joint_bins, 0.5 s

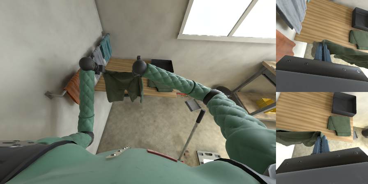R joints 56 24 -69 119 23 -100 51, 720 44 1184, 64 0 -77, 29 -92 25, 4. L joints 14 15 6 126 17 -100 4, 721 363 1184, 65 -1 -76, -1 -100 1, 4. Torso joints 934. Base. Head 6 52. Camera 139 10 1686, 61 6 -79, 10 -100 0

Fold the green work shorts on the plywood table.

118 127 123 107 145 143 113 0 119 128 123 107 127 129 125 13 129 128 128 128 128 128
